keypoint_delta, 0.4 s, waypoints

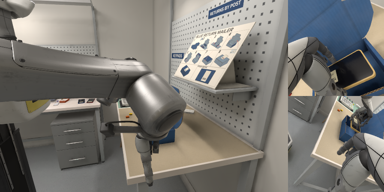R -2 286 336, 0 100 0, -4 0 100, 67, tips 9 -6 134, 16 107 135, 7 47 80, -11 43 72. L 35 316 723, 1 100 0, -95 1 -31, 45, tips 11 -7 134, 16 -88 135, 7 -48 68, -11 -47 60. Base. Camera 425, -1 28 96, 100 2 0

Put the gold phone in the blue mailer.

R500500501501499504501499495t500500500m500500499r500500499 L516555508515500504486500495t501478498i502521497m500500500r500500500 B500500500
